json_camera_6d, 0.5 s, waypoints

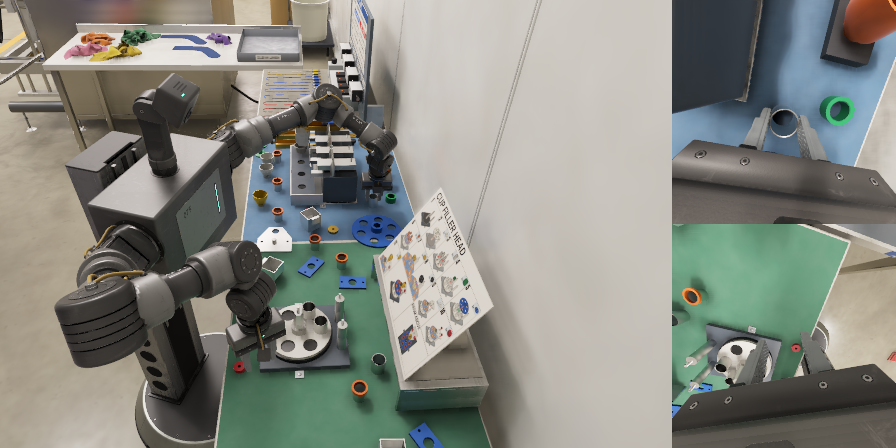R -165 291 976, -3 77 64, -84 32 -43, 46. L 144 -103 1745, -5 58 82, 100 -2 8, 37. Base. Camera 1869, 3 -77 -64
{"right": {"position": [-0.165, 0.291, 0.976], "rotation": [0.534, 0.553, -0.640, -0.845, 0.318, -0.430], "gripper": 0.046}, "left": {"position": [0.144, -0.103, 1.745], "rotation": [-0.064, -0.816, 0.574, 0.997, -0.023, 0.078], "gripper": 0.037}, "base": [0.000, 0.000, 0.000]}

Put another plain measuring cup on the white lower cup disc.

{"right": {"position": [-0.165, 0.292, 0.976], "rotation": [0.534, 0.553, -0.640, -0.845, 0.319, -0.429], "gripper": 0.046}, "left": {"position": [0.131, -0.132, 1.660], "rotation": [0.218, -0.795, 0.566, 0.976, 0.161, -0.150], "gripper": 0.028}, "base": [0.000, 0.000, 0.000]}
